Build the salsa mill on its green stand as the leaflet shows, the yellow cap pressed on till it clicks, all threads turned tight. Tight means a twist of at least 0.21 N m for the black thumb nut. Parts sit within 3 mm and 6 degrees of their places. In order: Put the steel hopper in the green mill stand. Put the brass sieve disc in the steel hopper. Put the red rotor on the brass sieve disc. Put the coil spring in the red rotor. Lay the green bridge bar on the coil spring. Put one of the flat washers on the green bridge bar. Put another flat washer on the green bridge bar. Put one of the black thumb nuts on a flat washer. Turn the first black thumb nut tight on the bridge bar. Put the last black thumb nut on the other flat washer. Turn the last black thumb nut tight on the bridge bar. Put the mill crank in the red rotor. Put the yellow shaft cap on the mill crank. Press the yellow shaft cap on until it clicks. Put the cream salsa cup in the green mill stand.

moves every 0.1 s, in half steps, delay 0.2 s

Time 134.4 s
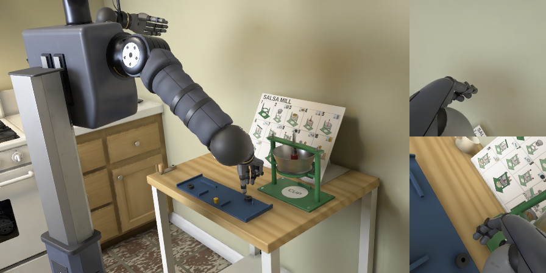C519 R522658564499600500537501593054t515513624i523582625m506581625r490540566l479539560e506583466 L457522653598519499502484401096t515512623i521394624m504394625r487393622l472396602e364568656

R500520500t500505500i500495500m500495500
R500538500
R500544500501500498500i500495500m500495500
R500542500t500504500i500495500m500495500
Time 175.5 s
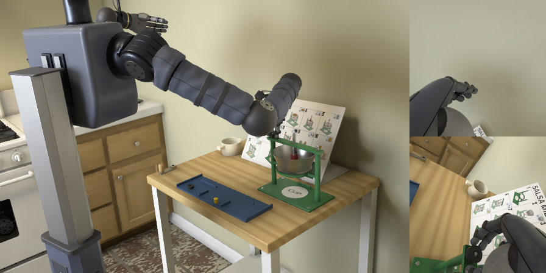C519 R550622592500600500452500588031t515524624i524569625m506570625r490540562l479539556e527578504 L457522653598519499502484401096t515512623i521394624m504394625r487393622l472396602e364568656

R499498502500434500500r500500502
R500498500498462499500r500500502l500500501
Rl500500501
Rl500500501
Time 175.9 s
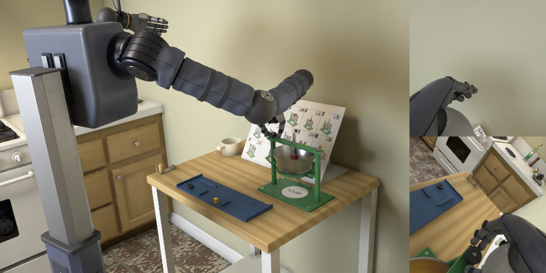C519 R549622593500600500415500553031t515524624i524569625m506569625r490540565l479539558e529575518 L457522653598519499502484401096t515512623i521394624m504394625r487393622l472396602e364568656

hold
hold
hold
R500500500500506500500t500506500i500494500m500493500
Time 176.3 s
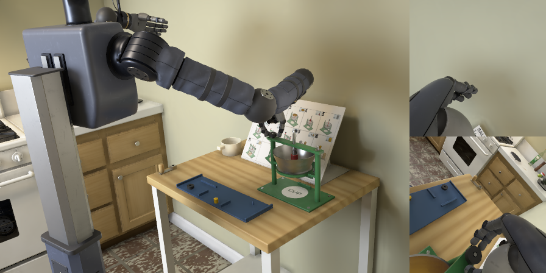C519 R549622593500600500415500553031t515524624i524569625m506569625r490540566l478539559e529575518 L457522653598519499502484401096t515512623i521394624m504394625r487393622l472396602e364568656

R500500500500516500500t500511500i500489500m500488500
R499500497500546500500i500489500
R499500497500576500500t500498500i499500500
R500502496500590500500t502506498i498498499m500498498
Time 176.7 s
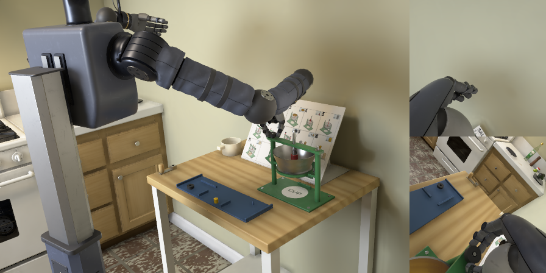C519 R550622593500600499431500572019t513528625i525563626m506562627r490540566l478539559e529577514 L457522653598519499502484401096t515512623i521394624m504394625r487393622l472396602e364568656

R500502496500592500500t504516495i498493497m499493496r500500498l501501498e490500414
R499502497500592500500t505525492i498488496m499489494r500500497
R498500499501592498500t506525492i498487496m499488494l501501497
R497500498503590499500m500488495r500500497
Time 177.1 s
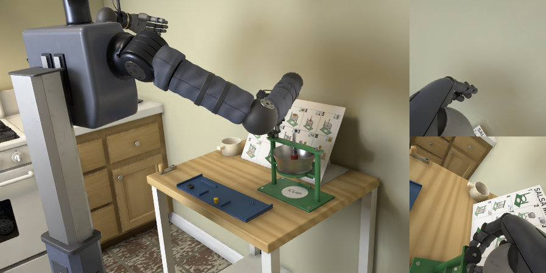C519 R550622592500600499484501599019t512529624i524563625m506562626r490540564l479539558e527577497 L457522653598519499502484401096t515512623i521394624m504394625r487393622l472396602e364568656

R496500500503588499500r500500497l500500498
R496500500500590500500t508524492l500500498e475538506
R496500500500592500500t510524492m499487494r500500497l500500498
R497500501500592500500
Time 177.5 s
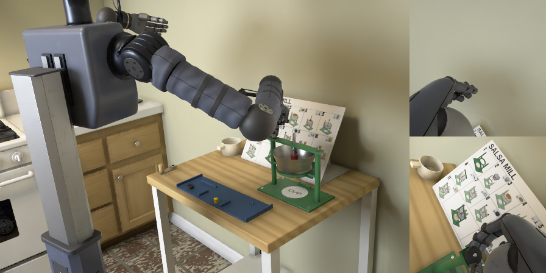C519 R550622592500600500555500583017t509530624i524563625m507562626r490540561l479540555e523581492 L457522653598519499502484401096t515512623i521394624m504394625r487393622l472396602e364568656

R497500501498592499500t513523492m499486494r500501497l500501498
R496500502498580499500t515523492i497488496l500501498
R496500502498560499500
R496498502500536500500t519523492r500501498l500501498
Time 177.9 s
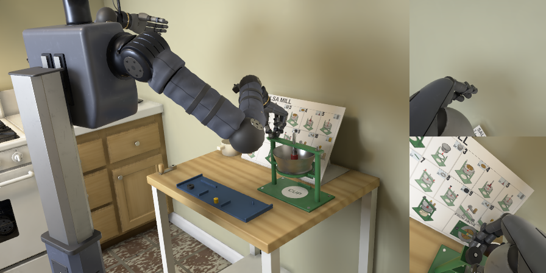C519 R549622592500600500591500541016t506531623i525563625m507561625r490541558l478541553e517592503 L457522653598519499502484401096t515512623i521394624m504394625r487393622l472396602e364568656

Rt519522492i498487495m499490495
Rt511520493i498488496r500501499
hold
R493498507500504500500
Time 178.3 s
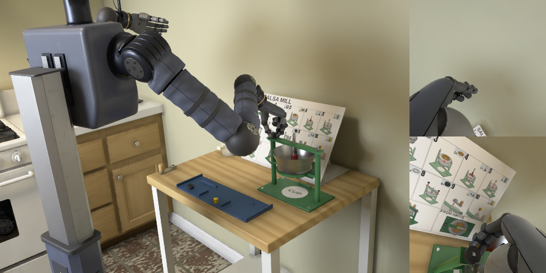C519 R550622591500600500596500527013t506533622i525562625m506559625r490542556l478542551e515594506 L457522652598519499502484401096t515512623i521394624m504394625r487393622l472396602e364568656

R493498507500524500500
R493498507500544500500
R493498507499546502500
R493496507499538502500
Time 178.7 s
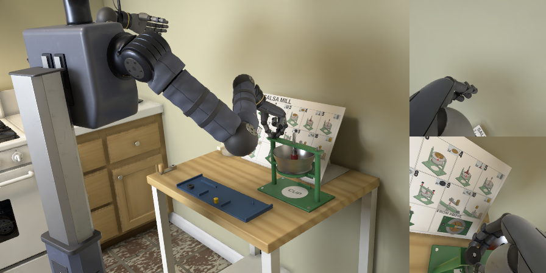C519 R550623591500600501600500506011t503535621i525561625m506559625r490542556l478542551e513596511 L457522652598519499503484401096t515512623i521394624m504394625r487393622l472396602e364568656

R493496507500522500500
R493496507500508500500
hold
hold
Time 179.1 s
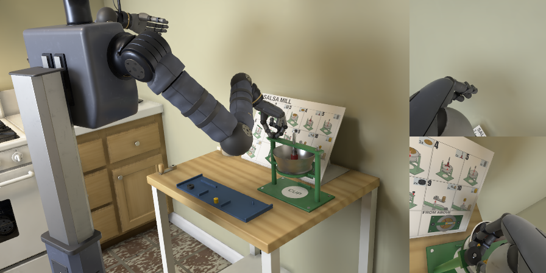C519 R550623591500600501600500493008t502537620i525561625m506558624r490542556l478542551e512597516 L457522653598519499502484401096t515512623i521394624m504394625r487393622l472396602e364568656

Rt513514496r500501500
Rt512509499i498493498m500496498r500500501l500499501
Rt509496502i499502499m500505500r500499504l501499503
Rt507486503i500509500m500512501r500498508l501498507
Rt507484503i500510500m500513501
Rt510485503i499508500m500511501
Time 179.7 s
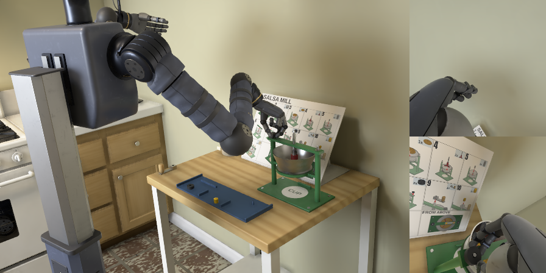C519 R549622591500600500600500493015t503534621i525565625m506563624r490541560l479540554e512597516 L457522652598519499502484401096t515512623i521394624m504394625r487393622l472396602e364568656

Rt510492502i499503500m500504500r500500502l500499502
Rt507498501r500500502l500500502
Rt503501500
hold
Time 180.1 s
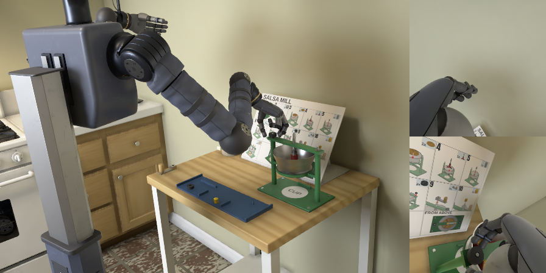C519 R549622592500600500600500493037t516520624i524572625m506573625r490540565l479539559e511597517 L457522653598519499503484401096t515512623i521394624m504394625r487393622l472396602e364568656

hold
hold
R500500500500494500500t500502500i500498500m500497500
R500500500500484500500t500504500m500498500e512492481
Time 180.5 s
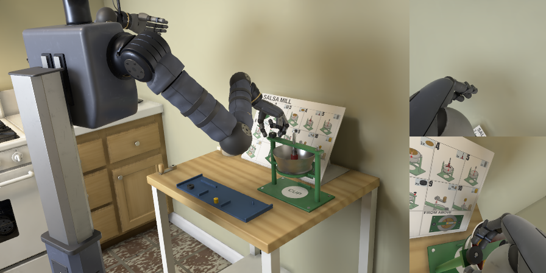C519 R549622592500600500600500493036t515522624i524572625m506572625r490540566l479539559e511597517 L457522653598519499502484401096t515512623i521394624m504394625r487393622l472396602e364568656

R501500498500452500500t500502500i500498500m500498500
R501500498500418500500t500506499i499497499m500498499r500500499
R502500497500402500500t500499500i500501500m501500500r499500500
R501498498502404501500t500505500i500498500m500498500r500500499l500500499
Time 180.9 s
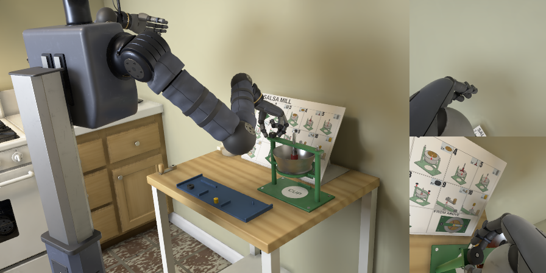C519 R549622592500600499593500536029t515526624i523569625m506569625r490540566l479539559e515594507 L457522653598519499502484401096t515512623i521394624m504394625r487393622l472396602e364568656

R500498500502420501500t500497501i500501501m500501501r500500501l501500500
R502500501503442499500
R502500501503468499500m500501500l500500501
R500498500
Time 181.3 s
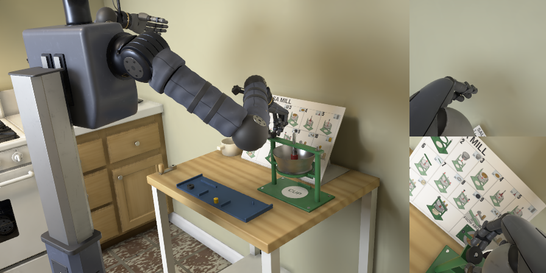C519 R549622592500600500562500578031t515524624i523570626m506570625r490540566l479539559e521585494 L457522653598519499502484401096t515512623i521394624m504394625r487393622l472396602e364568656

hold
hold
hold
hold
R500500500500506500500t500509500i500491500m500492500
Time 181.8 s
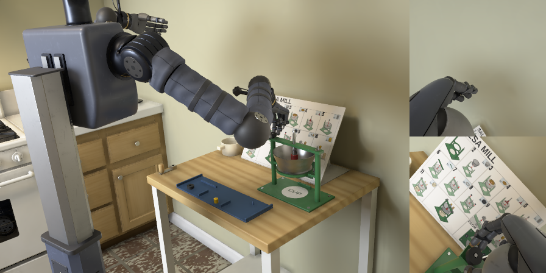C519 R549622592500600501561499579032t515524625i523570626m506570625r490540566l478539560e521584493 L457522653598519499502484401096t515512623i521394624m504394625r487393622l472396602e364568656

R500500500499516502500t500513500i500487500m500488500
R497500501499536502500i500491500m500489500
R499500502500554500500t501507497i500499498m500501498r500500499l501500499e486526534
R500502500498552499500t503518493i498494496m499495495r500500497l501500497
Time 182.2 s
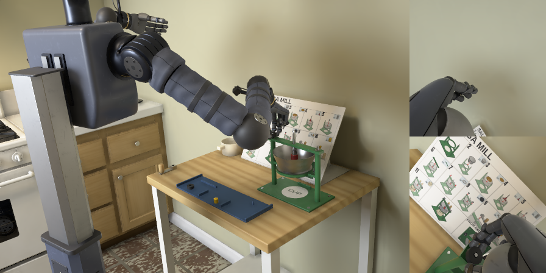C519 R549622592499600501575500566021t513528626i524563627m506564627r490540566l478539560e520587496 L457522653598519499502484401096t515512623i521394624m504394625r487393622l472396602e364568656

R500500500498538499500t506525490i498491496m499491494
R500498500501522498500t506526490i498489496m499488495r500500497
Rr500500497l501500497
Rt508527490i497486496m500486495r500500497
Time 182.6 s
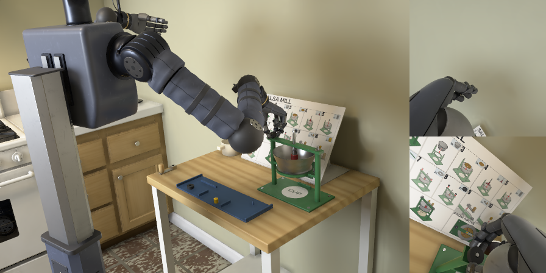C519 R549623592500600501589500546018t511531624i524563625m505565624r490540563l479539557e517591501 L457522653598519499502484401096t515512623i521394624m504394625r487393622l472396602e364568656

Rt509527490r500500497
R503498499500504500500r500500497l500500498
R503498499500522500500
R501498498500538500500t510528489i497487495r500501497l500500498
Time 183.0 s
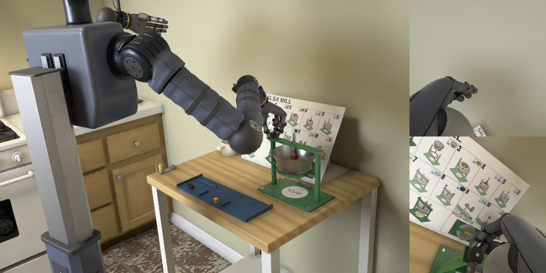C519 R549622592500600501590500543018t512530624i524562625m506564625r490540560l479539554e517591502 L457522653598519499502484401096t515512623i521394624m504394625r487393622l472396602e364568656

R501498498497542501500
R501498498497536501500
R501498498500520500500t515528489m499486494r499501499l500501499
R500498496500508500500
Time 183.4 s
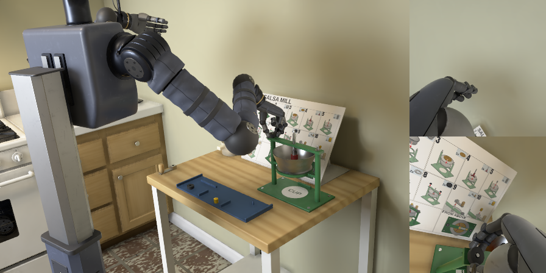C519 R549622593500600500598500518017t508531623i524562625m506564625r490541557l479539552e514595509 L457522653598519499503484401096t515512623i521394624m504394625r487393622l472396602e364568656

R499498497t517529488
Ri497486495m500488495r500501499l500501499
R499498502500504500500
R499498502500518500500
